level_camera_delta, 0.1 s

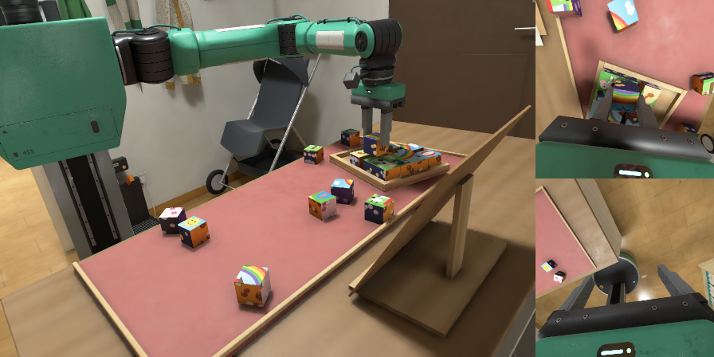R -500 55 373, 0 100 0, -89 0 -46, 110. L 216 273 782, 0 100 1, -53 -1 85, 39. Base. Camera 385, -4 41 91, 99 11 0

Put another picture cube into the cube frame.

R500500500500500500500 L543503554501509499496 B500500500
